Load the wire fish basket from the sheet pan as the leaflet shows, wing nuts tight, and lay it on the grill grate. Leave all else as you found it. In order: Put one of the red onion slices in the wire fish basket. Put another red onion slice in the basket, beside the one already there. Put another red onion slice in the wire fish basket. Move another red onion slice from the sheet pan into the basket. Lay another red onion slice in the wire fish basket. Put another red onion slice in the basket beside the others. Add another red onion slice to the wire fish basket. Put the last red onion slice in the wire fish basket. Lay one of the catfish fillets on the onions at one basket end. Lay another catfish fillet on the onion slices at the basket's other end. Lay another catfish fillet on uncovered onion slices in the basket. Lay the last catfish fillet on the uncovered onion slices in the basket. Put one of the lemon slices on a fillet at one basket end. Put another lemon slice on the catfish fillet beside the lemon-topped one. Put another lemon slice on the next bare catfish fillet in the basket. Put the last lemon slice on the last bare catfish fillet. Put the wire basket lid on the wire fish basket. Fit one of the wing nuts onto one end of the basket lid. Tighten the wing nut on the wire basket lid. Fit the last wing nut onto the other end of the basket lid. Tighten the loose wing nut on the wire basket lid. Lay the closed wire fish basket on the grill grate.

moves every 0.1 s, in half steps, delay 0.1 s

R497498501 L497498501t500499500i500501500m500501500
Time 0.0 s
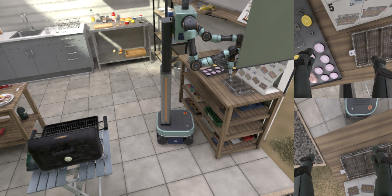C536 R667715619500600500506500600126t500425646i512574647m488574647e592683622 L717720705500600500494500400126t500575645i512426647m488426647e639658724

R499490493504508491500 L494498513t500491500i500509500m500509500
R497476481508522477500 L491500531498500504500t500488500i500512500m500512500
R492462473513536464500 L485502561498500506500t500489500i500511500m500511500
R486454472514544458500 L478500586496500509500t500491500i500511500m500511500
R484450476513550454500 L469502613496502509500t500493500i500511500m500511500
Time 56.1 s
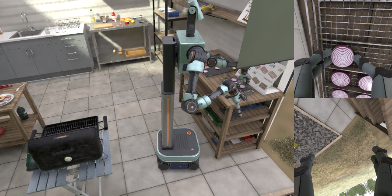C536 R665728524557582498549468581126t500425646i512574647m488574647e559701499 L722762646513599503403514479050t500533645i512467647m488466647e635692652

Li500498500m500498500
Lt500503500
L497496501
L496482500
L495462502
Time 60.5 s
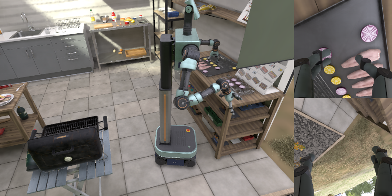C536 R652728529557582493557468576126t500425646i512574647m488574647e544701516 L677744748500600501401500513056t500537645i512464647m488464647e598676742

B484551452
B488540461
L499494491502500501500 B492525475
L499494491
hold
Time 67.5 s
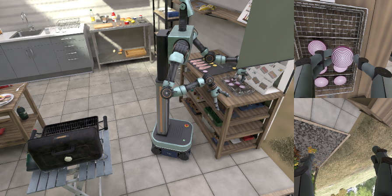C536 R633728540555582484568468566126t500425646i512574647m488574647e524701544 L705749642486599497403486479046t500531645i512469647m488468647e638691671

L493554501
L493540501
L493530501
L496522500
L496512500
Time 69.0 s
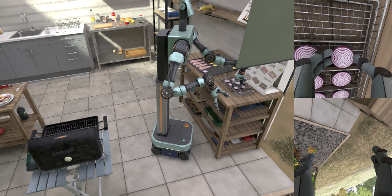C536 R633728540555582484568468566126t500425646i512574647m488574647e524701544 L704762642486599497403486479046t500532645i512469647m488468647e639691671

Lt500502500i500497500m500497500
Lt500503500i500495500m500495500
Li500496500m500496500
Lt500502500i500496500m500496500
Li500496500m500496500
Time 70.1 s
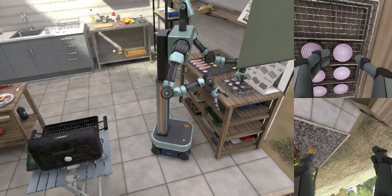C536 R633728540555582484568468566126t500425646i512574647m488574647e524701544 L705756643486599497403486479057t500536646i512463646m488462647e638692672

L474464541499522491500
L466478553500528489500
L461488560500532489500
L461490561503534488500
L467492551502528490500
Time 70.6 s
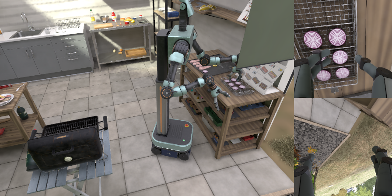C536 R633728540555582484568468566126t500425646i512574647m488574647e524701544 L699746653494600499400494498056t500537646i512463647m488464647e627702678

L474494541501522492500
L485496526500514496500
hold
L498498504
hold
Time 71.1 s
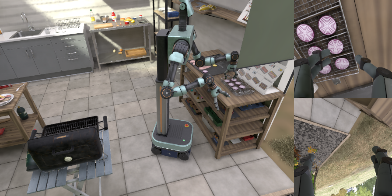C536 R633728540555582483568468566126t500425646i512574647m488574647e525701544 L693745662501600500401501515056t500537646i512463647m488464647e619707684

hold
B498502503
B490509510
B479519520
B467528530
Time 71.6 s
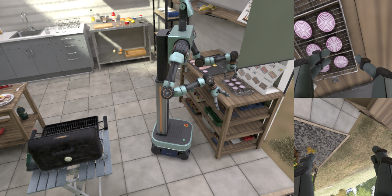C536 R634729543555582485567467567126t500425646i512574647m488574647e525701545 L692745665500600501401500513056t500537646i512463647m488464647e618707686

B459535538
B453539544
B451541546
B452540545
B456537542
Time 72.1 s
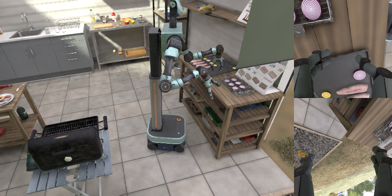C536 R630727577557582491558468575126t500425646i512574647m488574647e522701564 L672745706500600500400500501056t500537646i512463647m488464647e596707717

B463531535
B473523526
B484514515
hold
hold
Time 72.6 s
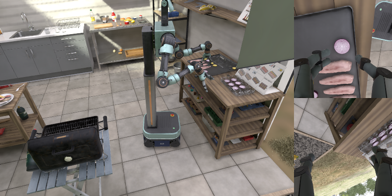C536 R624727605558582497549468581126t500425646i512574647m488574647e519701580 L651745738501600499401501489056t500537646i512463647m488464647e575707739

hold
hold
hold
hold
hold
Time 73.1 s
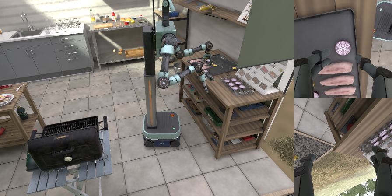C536 R625728604557582498549468581126t500425646i512574647m488574647e519701579 L653745736500600500401500490056t500537646i512463647m488464647e576707739

hold
hold
hold
L497504501500508500500t500503500i500499500m500498500
L497510503500518500500
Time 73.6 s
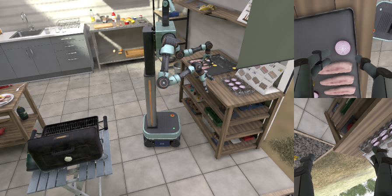C536 R625728604557582498549468581126t500425646i512574647m488574647e519701580 L653745736500600500401500490056t500537646i512463647m488464647e575707739

L499518502500528500500
L499522502500534500500t500501500i500499500
L499524502500536500500
L499526502500534500500
L499532502500528500500
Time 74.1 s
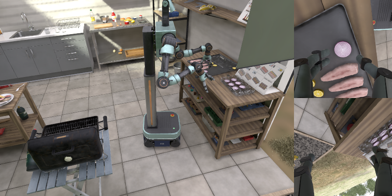C536 R625728604557582498549468581126t500425646i512574647m488574647e519701580 L653751736500600500401500516060t500539646i512463646m488462647e575707739

L499540502500522500500
L497540501498512499500
L497538501
L497532501
L500522500
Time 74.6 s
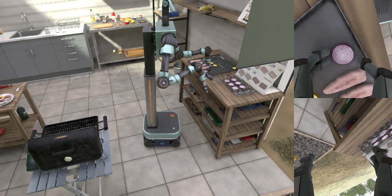C536 R625728604557582498549468581126t500425646i512574647m488574647e519701580 L653761737500600500404500529060t500539646i512462646m488462647e574708740

L498512499
hold
hold
Lt500495500i500505500m500505500
hold
Lt500495500
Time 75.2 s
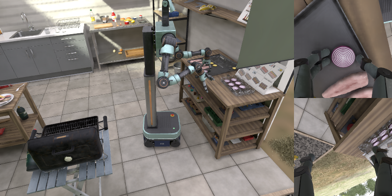C536 R625728604557582498549468581126t500425646i512574647m488574647e519701580 L653763737500600499404500529059t500539646i512463646m488462646e573708740

Lt500495500i500505500m500505500
Lt500495500i500505500m500505500
Lt500499500
Lt500497499i500502500m500502500
Lt500493498i500504499m500504499
Lt500488497i500507498m500507498
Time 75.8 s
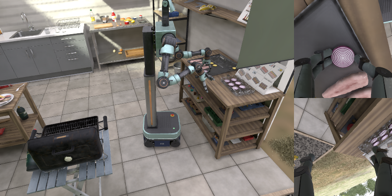C536 R625728604557582498549468581126t500425646i512574647m488574647e519701580 L653763736500600499404500529049t500534646i512468647m488467647e573708740

Lt500488497i500508498
L499494502i500509499m500509499
L499484502t500489498
L499464502
L499446502
L507436499501492498500
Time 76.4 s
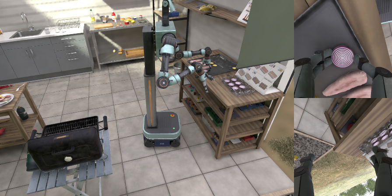C536 R625728604557582498549468581126t500425646i512574647m488574647e519701580 L653760737500600499404500529046t500532645i512469647m488468646e573708740

L521436492502480496500
L541448481501462494500
L559468475502444490500
L569484471501434487500
L572488468502430486500
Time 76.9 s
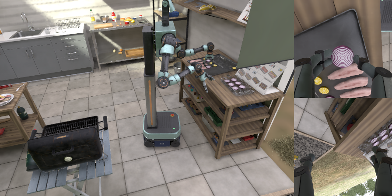C536 R625728604557582498549468581126t500425646i512574647m488574647e519701580 L661747733504600501400504504046t500532645i512469647m488468647e580704736

L565490471501438487500
L551490476500450489500
L532494487499468493500
L512496497500484496500
hold
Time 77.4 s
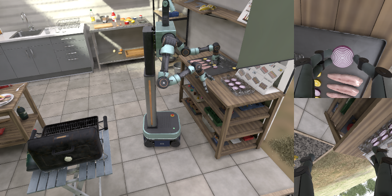C536 R625728604557582498549468581126t500425646i512574647m488574647e519701580 L676745727512599506410513458046t500532645i512469647m488468647e590697730

hold
hold
B502498499
B508492495
B517484489
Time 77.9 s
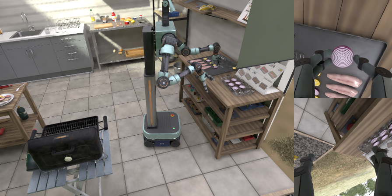C536 R625728603557582498549468581126t500425646i512574647m488574647e519701579 L676745727512599506411514456046t500532645i512469647m488468647e590697730

B526474483
B534466478
B539459474
B543455470
B547451468
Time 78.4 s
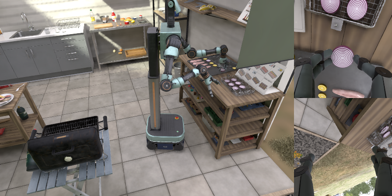C536 R633728583557582494554468578126t500425646i512574647m488574647e526701566 L692745703513599505409514462046t500532645i512469647m488468647e606697712

B547451468
B548450467
B544454470
B541459473
B535465476
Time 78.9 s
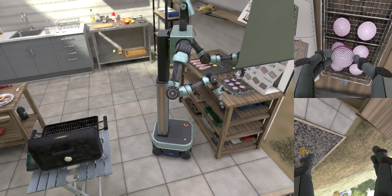C536 R643728544556582488563468571126t500425646i512574647m488574647e534701539 L716745656513599504405514472046t500532645i512469647m488468647e631697675

L495496507 B528472481
B519480487
B511489493
hold
hold
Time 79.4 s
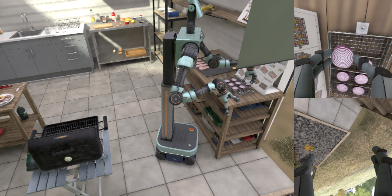C536 R647728523555582485567468567126t500425646i512574647m488574647e538701525 L726745631513599503403514478046t500532645i512469647m488468647e642697655

hold
hold
hold
hold
hold
